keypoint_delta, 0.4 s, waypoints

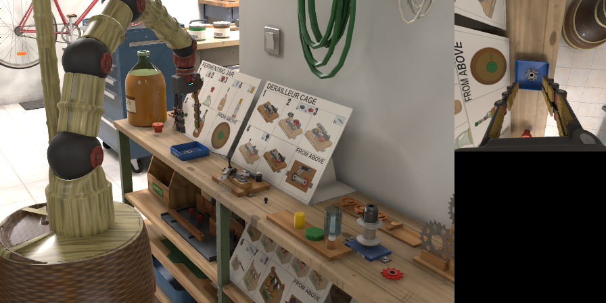R -140 594 1889, 2 100 4, -79 4 -61, 56. Base. Camera 708, 0 35 94, 100 1 0

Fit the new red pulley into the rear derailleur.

R520430436510483536525505537 B500500500
